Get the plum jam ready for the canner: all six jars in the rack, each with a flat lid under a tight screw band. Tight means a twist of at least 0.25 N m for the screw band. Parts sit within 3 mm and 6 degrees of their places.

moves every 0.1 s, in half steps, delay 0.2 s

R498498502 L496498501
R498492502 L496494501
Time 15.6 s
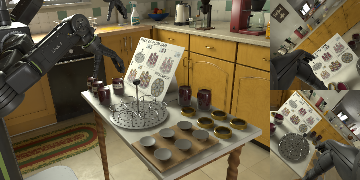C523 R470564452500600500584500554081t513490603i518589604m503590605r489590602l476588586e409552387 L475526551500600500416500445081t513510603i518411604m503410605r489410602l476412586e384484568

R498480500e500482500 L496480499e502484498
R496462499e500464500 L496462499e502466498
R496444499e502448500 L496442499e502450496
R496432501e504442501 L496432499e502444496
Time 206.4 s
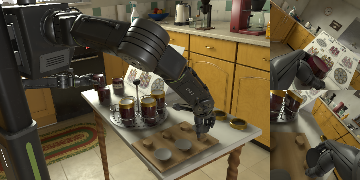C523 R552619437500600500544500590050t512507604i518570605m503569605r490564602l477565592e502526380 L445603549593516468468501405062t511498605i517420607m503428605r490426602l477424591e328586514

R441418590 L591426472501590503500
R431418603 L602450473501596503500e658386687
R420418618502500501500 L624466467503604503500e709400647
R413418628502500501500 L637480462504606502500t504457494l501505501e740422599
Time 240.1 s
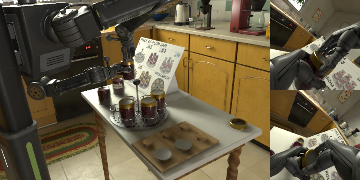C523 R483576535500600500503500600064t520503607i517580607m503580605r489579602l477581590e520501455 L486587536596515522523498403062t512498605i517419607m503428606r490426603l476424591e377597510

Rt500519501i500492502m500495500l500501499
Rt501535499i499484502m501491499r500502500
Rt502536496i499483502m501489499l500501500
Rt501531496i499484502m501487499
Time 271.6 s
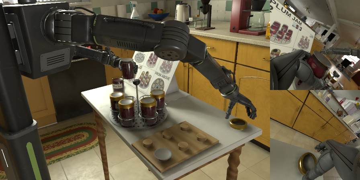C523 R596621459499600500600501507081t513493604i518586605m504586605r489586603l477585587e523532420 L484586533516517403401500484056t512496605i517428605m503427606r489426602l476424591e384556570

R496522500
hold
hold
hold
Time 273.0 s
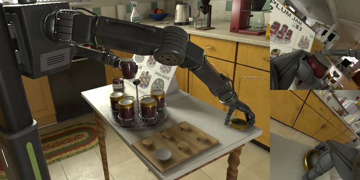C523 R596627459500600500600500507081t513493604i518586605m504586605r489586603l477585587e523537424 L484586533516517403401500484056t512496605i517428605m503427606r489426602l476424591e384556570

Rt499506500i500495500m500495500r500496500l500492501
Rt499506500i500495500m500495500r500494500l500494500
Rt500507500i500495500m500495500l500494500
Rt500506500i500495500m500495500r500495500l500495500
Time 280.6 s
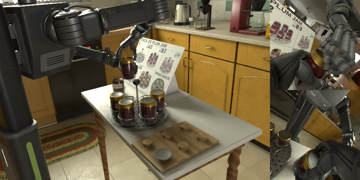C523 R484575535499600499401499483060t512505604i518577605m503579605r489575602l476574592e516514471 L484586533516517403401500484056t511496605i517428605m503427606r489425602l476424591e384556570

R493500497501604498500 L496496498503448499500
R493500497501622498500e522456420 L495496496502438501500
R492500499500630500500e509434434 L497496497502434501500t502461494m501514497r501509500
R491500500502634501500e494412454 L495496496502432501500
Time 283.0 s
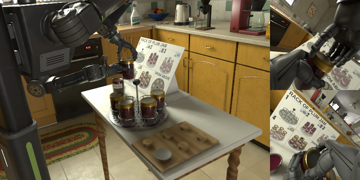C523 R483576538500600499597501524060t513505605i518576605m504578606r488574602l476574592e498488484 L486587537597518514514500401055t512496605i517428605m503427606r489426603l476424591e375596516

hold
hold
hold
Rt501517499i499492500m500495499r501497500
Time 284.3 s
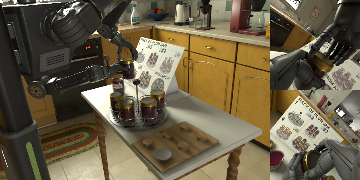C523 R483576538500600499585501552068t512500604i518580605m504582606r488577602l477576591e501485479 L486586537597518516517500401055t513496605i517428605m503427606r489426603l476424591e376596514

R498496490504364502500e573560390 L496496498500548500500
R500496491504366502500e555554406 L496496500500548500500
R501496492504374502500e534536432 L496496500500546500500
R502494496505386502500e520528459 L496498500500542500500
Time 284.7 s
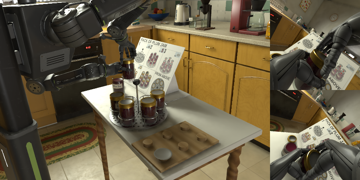C523 R482576537499600498539502592081t512492604i518586605m504587606r489586602l477585588e515494463 L487587536598518496496500400055t513496605i517428605m503427606r489426603l476424591e370594525

R502494501505392502500e524562469 L497496501500540500500
R504494502505390502500 L497496501500542500500
R503496499505384504500 L497498501500544500500t500461494r502508499l501504501
R503496497504376506500 L497498501500546500500
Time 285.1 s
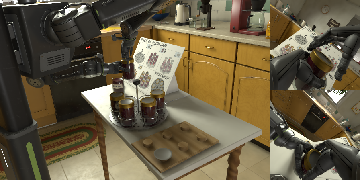C523 R482576535501600497467503594081t512492604i518586605m504586606r489587602l477585587e520500454 L486586535594518471470500405055t513496605i517428605m503427606r489426603l476424591e365590537

R502496496502368505500 L497498503500548500500
R501496498502364505500e482556575 L495496502500548500500e501454562
R500496500502368505500e470530592 L494498504500548500500e512430582
R499496502500386504500e465502589 L495496502500540500500
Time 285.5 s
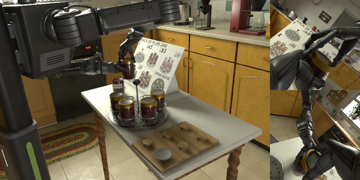C523 R484576535502600498418502557081t512492604i518586605m504586606r489587602l477585587e522515455 L486587534584518449449500414055t513496605i517428605m503427606r490426602l476424591e364582549

R497496501500410504500e465486579 L496496505500532500500
R498496499499442502500
R498496499 L497496501500512500500
R499496497
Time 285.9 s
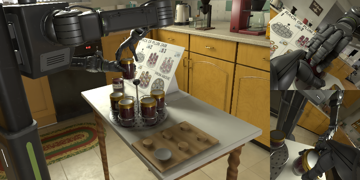C523 R484576535500600499400500497081t512492604i518586605m504586606r489587602l477585587e518517468 L486587534571517432431500428055t513496605i517428605m503427606r490426602l476424591e365574559

hold
hold
hold
hold
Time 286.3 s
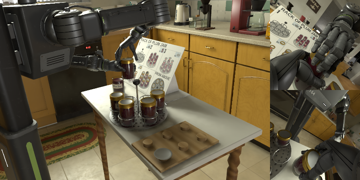C523 R484575535499600499401499483081t512492604i518586605m504586606r489587602l477585587e516516471 L485586534567517428427500431055t513496605i517428605m503427606r490426602l476424591e366571562

hold
R499500497
hold
hold
R499500497
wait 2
Rt500504500i500498500m500497499r500497500l500498501
R497498497t500506500i500497500m500496500r500495500l500496502
Ri500496500m500495500r500495500
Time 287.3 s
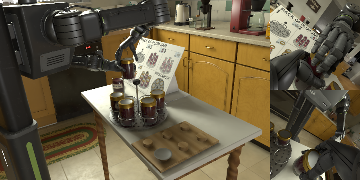C523 R484576535500600499401499484081t512493604i518586605m504586606r489586602l477585587e516516471 L485586534567517428427500432055t513496605i517428605m503427606r490426602l476424591e366571562

Rt500505500i500496500m500495500r500495500
R499498497501500498500t500506500i500496500m500495500r500495500l500497501
Rt500506500i500496500m500495500r500495500
Rt500506500i500496500m500495500r500495500
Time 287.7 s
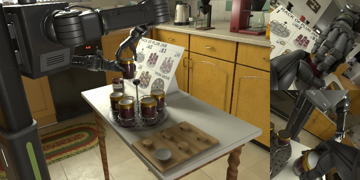C523 R484576535500600499401499484068t513500604i518580606m504580605r489580602l477581589e516516471 L485586534567517428427500432055t513496605i517428605m503427606r490426602l476424591e366571562

Rt500501500i500496500m499500500r500495500l500495502
Rt500508500i500497500m500498500r500497500l500496502
Rt501523499i499490501m500494500
Rt502537493i499483500m500489499r500495500
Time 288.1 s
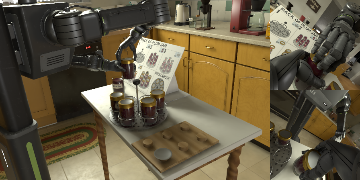C523 R484576535500600499401500483063t513502604i518577605m503579605r489574602l476577591e516516471 L486586534567517428427500432055t513496605i517428605m503427606r490426602l476424591e366571562

Rt503539491i499480499m500488499
R496498498500502500500i499479499m500487499r501494500l500499500 L499498497500498500500
R497498497500518500500m501486499 L499498497500488500500
R497500497500540500500t502538491 L499498497502474501500
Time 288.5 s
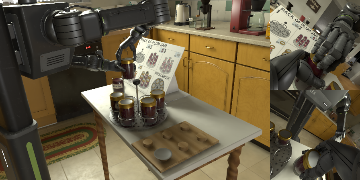C523 R484576535500600499401500483059t513506605i518577606m503578605r489574602l477575592e516516471 L485586534567517428427500432055t512496605i518428605m503427606r490426602l476424591e366571562

R497500497501570498500e523486449 L498498495502456501500e485562434
R495500496501596498500 L498496495502440501500
R495498496501614498500e523462427 L498496495500428500500
R495498498502622501500 L497496497500422500500
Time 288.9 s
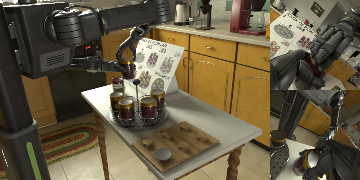C523 R484576535501600498400501506059t514506605i518577606m504578605r489574602l477574592e518515467 L486587534577518438437500422055t512496605i518428605m503427606r490426602l476424591e365576557

R494498499502624501500e504428447 L496496498500420500500e524584347
R494500499502620501500t500538491e492418468 L496496500499422502500t500461494m501514498r500508500l502504501
R493498501501596503500 L496496500500436500500
R493498501503566503500 L496496500500454500500
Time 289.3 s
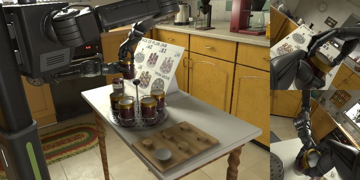C523 R484576535502600497424503565059t514506605i518577606m504578605r490573602l477574592e521508457 L487587535594518472471500404055t512496605i517428605m503427606r490426602l476424591e365589538

R494498499501544503500 L496496500500468500500
R496498500502534501500 L496496498500476500500
R496498500500530500500e478456516 L496496498500480500500
R495498498500528500500 L496496498500482500500
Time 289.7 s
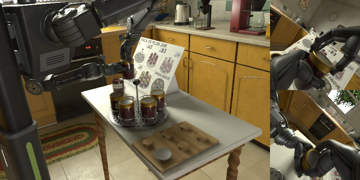C523 R483576535500600498453502588059t514506605i518577606m504578605r490574602l477574592e519497455 L486587536598518496496500400055t512496605i518428605m503427606r489425603l476424591e369595522

R495498498500526500500t499538491e486476511 L496496498500482500500
R496498498500526500500 L497496497500482500500
R496500500500526500500 L496498498500482500500
R496500500500526500500e508514497 L499498497500484500500
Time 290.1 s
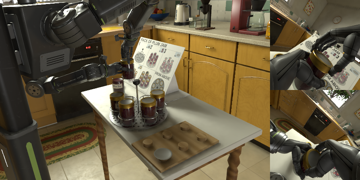C523 R483576535500600498466502594059t512506605i518577606m504578605r489574602l477574592e515490458 L486586536598518506506500400055t512496605i518428605m503427606r489425603l477424591e372596517

R496498500500524500500 L496496498500486500500
R497498501500522500500e515530491 L496496498500486500500
R497498501501522498500 L496496498500486500500
R497500501501522498500t503538491e514532493 L496496498500486500500
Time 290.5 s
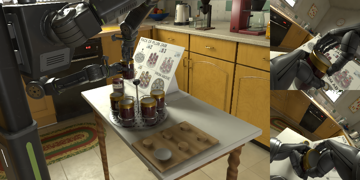C523 R483576535499600498479502598059t511506605i518577606m504578605r489574602l477574592e516491457 L486587537597519514514500401055t512496605i518428605m503427606r489425603l477424591e374597512

R498500499501522498500e514532493 L497496497500486500500t502461494
R497500501500526500500
R497500501500532500500
R497500501500534500500
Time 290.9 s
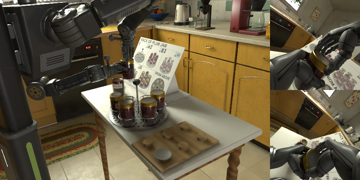C523 R483576535500600498491502600059t512506605i518577606m504578605r489574602l477574592e518495456 L486586537596519521521500402055t512496605i518428605m503427606r489425603l477424591e377597509

R497498501501528498500
R497498501501522498500
R497498501501518498500
R497500501502516501500
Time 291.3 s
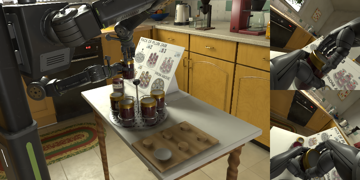C523 R483576535500600498507502600059t512506605i518577606m504578605r490574602l477574592e519498457 L486586537596519522523500403055t512496605i518428605m503427606r489425603l477424591e377597508

R497500501500516500500
R497500501500522500500 Lt503461494m500514497l500505501
R497500501500530500500
R497500501501538498500
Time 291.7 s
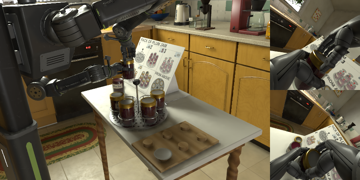C523 R483576536499600498516502599059t512506605i518577606m504578605r490574602l477574592e519499457 L486586537596519522523500403055t512496605i518428605m503427606r489425603l476424591e377597508

R497500501501542498500
R497500501501544498500e488502532
R497500503501546498500
R497500501501546498500
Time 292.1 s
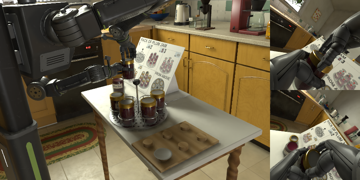C523 R483576536499600498535502594059t512506605i518577606m504578605r490574602l477574592e518500460 L486586537596519522523500403055t512496605i518428605m503427606r489426603l476424591e377597508

R497500501501546498500e480492539 L496496500
R498498499500492500500t507538491r500494500 L498498499500500500500
hold
R499498497t511538491
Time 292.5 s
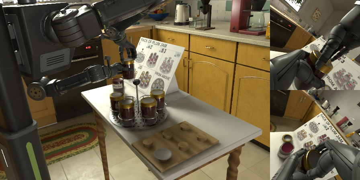C523 R482576536499600498555502583059t507506604i519576606m505578605r490575602l477574592e516500465 L486586536596519521522500402055t512496605i518428605m503427606r489426603l476424591e377597509

hold
L496496498
R496498500500502500500 L496496500500498500500
R496498500500514500500
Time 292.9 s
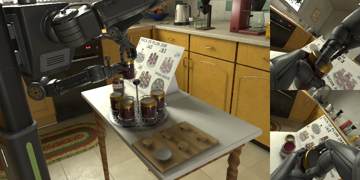C523 R483576536499600498545502589059t513505604i518576606m504578605r489574602l477574592e517499463 L487587536596519521522500402055t513496605i518428605m503427606r489426603l476424591e377597509

R497500501500526500500
R497500501501534498500
R497500501501540498500
R497500501501542498500
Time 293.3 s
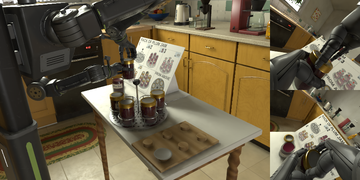C523 R482576536499600498551503586059t511505604i519576606m504578605r489574602l477574592e516500464 L486586536596518521522500402055t513496605i518428605m503428606r489426603l476424591e377597509

R497500501500540500500t510539491e484494532
R500500500500532500500t513539491
R496498498500492500500 L498496499500498500500
Rt517539491i496481499m497486499r500493500
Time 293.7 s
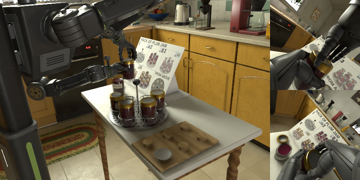C523 R482576537498600498566502575059t505505604i520575606m506579605r490576602l477574592e515500468 L486586536596519520521500402055t512496605i518428605m503428606r489426603l476424591e377597509

hold
Rt516540490i496481498m498486498
hold
L498500499500498500500t501478500i500513500m501508499r500504500l500503501
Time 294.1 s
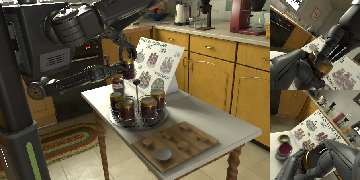C523 R482576536499600498561502579059t509505604i519576606m504578606r489575602l477574592e515499468 L486586536596518520520500402055t512496605i518428605m503428606r489426603l476424591e377597509

Lt500498500i500501500m500501500r500501500l500501500
Lt500501500i500499500m500499500r500499500l500499500
R498498499 L498498499t500501500i500499500m500498500r500498500l501501500
Rt505539490m500489499r501495499 Li500500501m500497500r500497500l500497499
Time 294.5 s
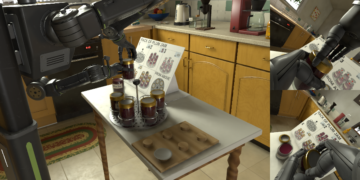C523 R482576536499600498561502579059t515505605i517576605m503577605r489573602l477574592e515499468 L486586537596518519519500402059t511498605i518427605m503428606r489426603l476423591e376597510

Rt500538491i499479499m501489499r501497500 Lt501501501i500500501m500497500r500497500
Rt497538491i500479499r501500500 Lt501507500i500492500m500489500r500492500l500492497
Lt502511498i500487498m500485499r500488500l500490495
Rt496538491m502489499r501497500 Lt502510497i500488497r500490499
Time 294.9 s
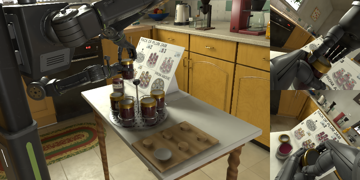C523 R482577536498600498562503579058t522506605i516577605m502577605r489571602l477574592e515500468 L486586537596518520520500402067t511502605i518421606m503424606r489422603l476420590e377597509

Rt496538491m502488499r501495499 Li500493497l500497498
Lt500501500r501498499
Rt497538491
Lt500498501i500498499l500498499
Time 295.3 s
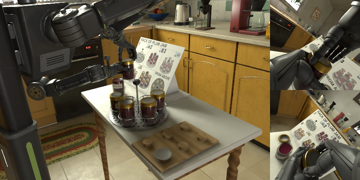C523 R482577536499600498562502578058t518506605i516577605m502577605r489572602l477574592e515500468 L486586537596518520521500402081t513513602i518409603m503410605r489411602l476413587e377597509

Rt497538491i500479499m502488499r501494500 Li500499499
hold
hold
Rt498538491i500479499m502487499r501494500 Li500498499
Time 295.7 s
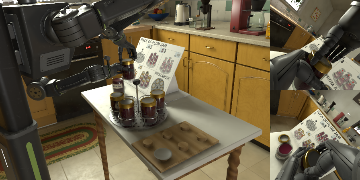C523 R482577536499600498562502578059t515506605i517577605m503578605r489573602l477574592e515500468 L486586537596518520521500402081t513511603i518410604m503410605r490410602l477412586e377597509

hold
L480498496i500498499
L444498488
R509500489498498499500 L403504486500502500500i501498499
